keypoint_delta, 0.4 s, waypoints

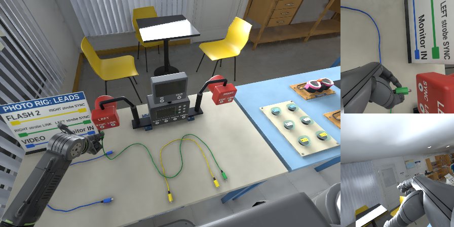R 353 -12 293, -53 37 77, 67 -38 64, 81, tips 13 -10 103, 18 89 104, 3 90 105, -11 90 102, -24 88 86. L -300 569 347, 39 42 82, 45 -86 23, 3, tips 10 -29 103, 14 -51 105, 5 -38 53, -9 -36 47, -18 -35 42. Base. Head -15 50. Camera 683, 0 77 64, 100 0 0

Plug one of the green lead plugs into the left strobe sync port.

R500500500 L498497513496512496501504496t500493498i501507497m500500500r500501500l501501501 B500500500 E500499
